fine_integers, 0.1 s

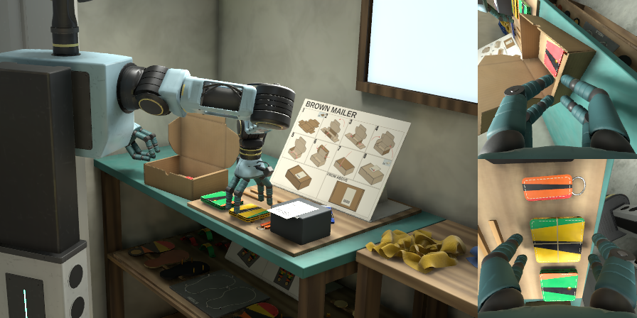R 353 -371 904, 0 0 -100, -86 52 0, 102, tips 19 -59 131, 19 59 131, -19 59 131, -19 -59 131. L 578 54 940, -1 -81 -58, 1 58 -81, 9, tips 19 13 131, 19 -13 131, -19 -13 131, -19 13 131. Base. Camera -1336 -968 1561, 90 34 -28, 35 -93 2
35322,-37076,90427,15458,-27344,-46,10157,1889,-5882,13120,1857,5896,13118,-1857,5895,13134,-1857,-5870,13142,57809,5410,93950,-111,-27947,14306,910,1872,1266,13079,1857,-1265,13077,-1857,-1287,13100,-1857,1288,13088,0,0,0

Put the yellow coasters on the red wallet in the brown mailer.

35087,-36841,88355,15525,-27299,-59,10147,1888,-5878,13124,1857,5893,13124,-1857,5891,13140,-1857,-5864,13149,57813,5428,93950,-111,-27944,14311,992,1871,1287,13086,1857,-1340,13087,-1857,-1272,13110,-1857,1325,13100,0,4,0
